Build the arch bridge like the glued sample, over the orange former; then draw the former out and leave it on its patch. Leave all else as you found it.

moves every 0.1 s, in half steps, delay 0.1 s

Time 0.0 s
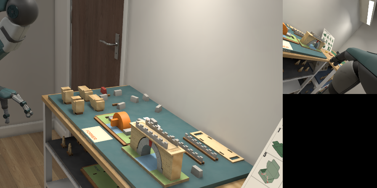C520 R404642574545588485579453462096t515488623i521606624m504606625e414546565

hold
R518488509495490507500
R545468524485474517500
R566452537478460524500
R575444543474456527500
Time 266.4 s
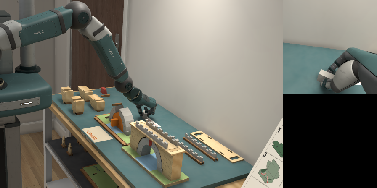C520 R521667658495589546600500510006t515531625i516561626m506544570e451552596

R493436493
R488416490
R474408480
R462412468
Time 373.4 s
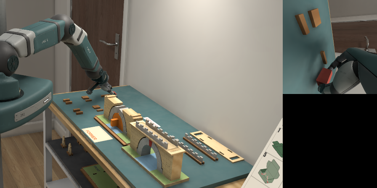C520 R481666710565572524464500593022t515520625i515571625m506543569e436567610

R504506501493512519500
R505500503491520528500
R505498503492524532500
R505498503493526532500
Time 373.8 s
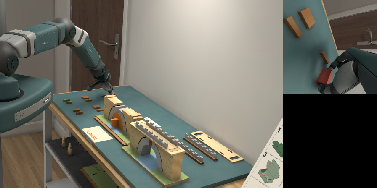C520 R482667710557580516472500596022t514520625i515571625m506543569e436569610

R505498503495528529500
R504498501497528529500
R504500501499530529500
R505500503501530526500t502504499i500496500m500501499
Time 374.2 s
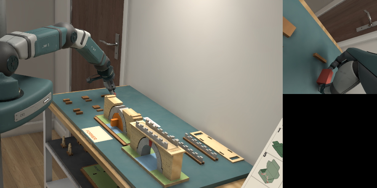C520 R482667710536593502496500600022t515520625i515571625m506543569e438574609

R505498503501530526500
R506498501503532526500
R506500499504532524500
R506500499506532523500
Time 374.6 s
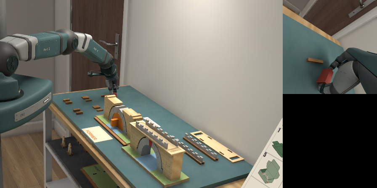C520 R483667711517599497520500598023t516520624i515572626m506544568e439579609

R506502499508532523500
R506502497508532523500
R506502497510532521500
R504500497509526517500
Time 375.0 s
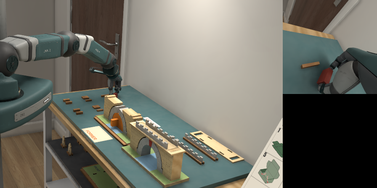C520 R483667711499600500543500590023t516520624i515572626m506544568e440581608

hold
hold
hold
R502500498506514509500
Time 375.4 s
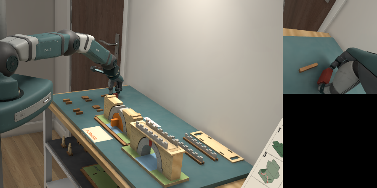C520 R483667710494600504551500586023t516520624i515572626m506544568e440580608

R504500497511528518500
R503500495514532520500
R503502495516532520500
R503504493518532519500
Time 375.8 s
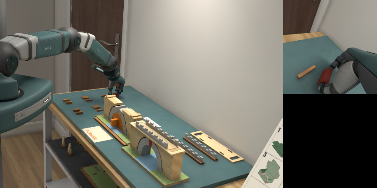C520 R483667710484598514567500575023t516520624i515572626m506544568e441577608

R503502493519530517500t499503500
R503502493521530517500
R503502493523528516500
R501504494525528516500
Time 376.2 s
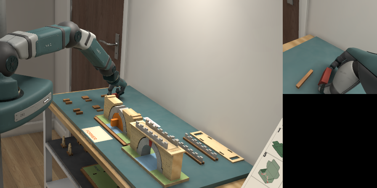C520 R483668710476591534582500557023t515520624i515571626m506544568e442572607

R501504494527526515500
R501506494529524515500
R499506494531522515500
R499506494533520512500
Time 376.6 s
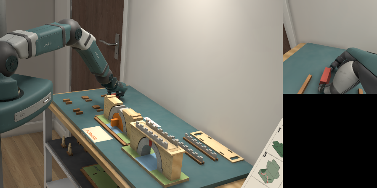C520 R484668710475578557591500541023t515520624i515571626m506544568e442570607

R499504494530516511500
R499494496514506501500
R500484500498494490500
R499480504487482474500
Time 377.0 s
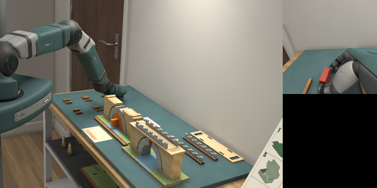C520 R484667709477568570594498533023t515520624i515571626m506544568e442571607

R497486505481472461500
R497488505478468455500
R495488505475466454500
R495488505475464454500
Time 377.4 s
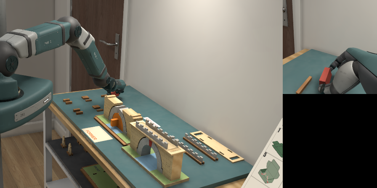C520 R483665709486582555582478554023t515519624i515571626m506544568e442568607

R495490505475464454500
R493490505475464454500
R492492503477464453500
R492496503477464453500
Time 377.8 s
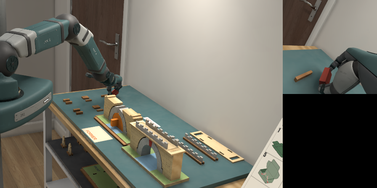C520 R483663710505593537553466577023t515519624i515571626m506544568e440565607

R492502503477464453500
R492506503478464455500
R492508501478464455500
R492508501479464453500
